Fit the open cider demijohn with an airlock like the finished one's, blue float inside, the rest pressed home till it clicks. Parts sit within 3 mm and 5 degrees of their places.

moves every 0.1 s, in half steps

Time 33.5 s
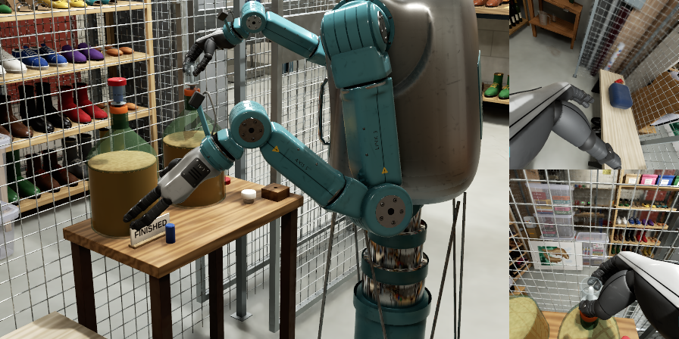C519 R459581706450579464441500581030t515523624i520567625m504569625e565574714 L458603521436553556539460583096t515512623i521394624m504394625e558609525

R500520500t506546478i500469487
R502522500t505546478
R502526498
R502528498
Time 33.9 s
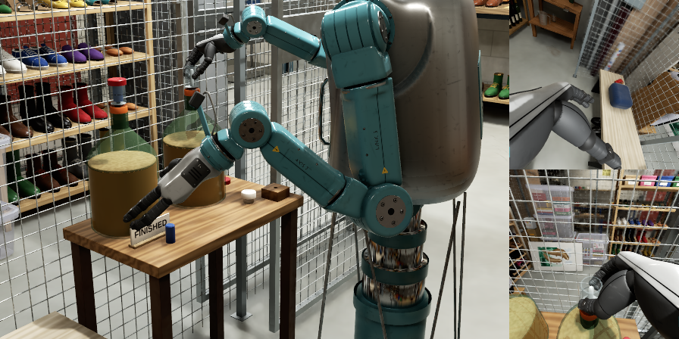C519 R459583707449578464441498581030t518523624i518568625m504568625e566575713 L458603521436553556539460583096t515512623i521394624m504394625e558609525

R500534498
R500538500
R502536500
R502536500
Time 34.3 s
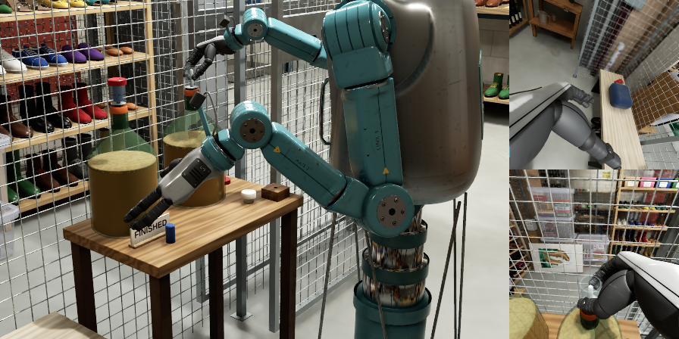C519 R459584706448577464441497580030t519523624i518568625m504568624e567576713 L458603521436553556539459583096t515512623i521394624m504394625e558609525

hold
hold
R500524500t501540483i502472490m500486496
R500512500t499534488i502477492m500489497
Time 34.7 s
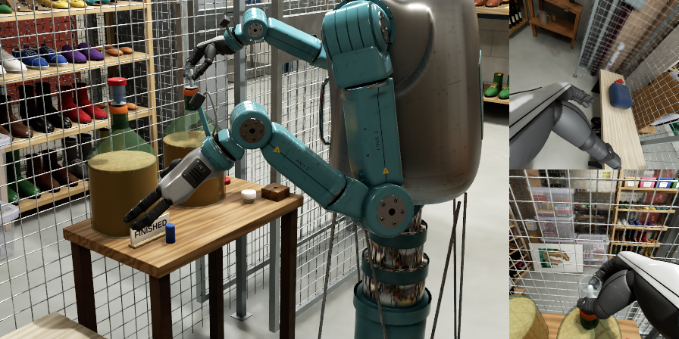C519 R459584707448577464441497580030t520523624i518568625m505568624e567576713 L458603521436553556539459583096t515512623i521394624m504394625e558609525

R500502498t498530490i500480493m500491497
R500492498t498527492i497482495m500492498e494488506
R500492498t498525493i498484495
Rt499524493m500493498
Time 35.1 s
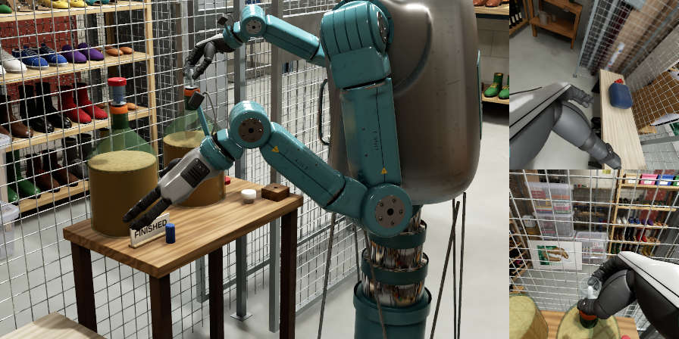C519 R459584707450579464441499581031t518522625i521568625m504568625e566574714 L458603521436553556539460583096t515512623i521394624m504394625e558609525

Rt500523494i500485496
Rt501522494i500486496
Rt501516496i500489497m501495499
R502498500t500506499i500496499m500498500
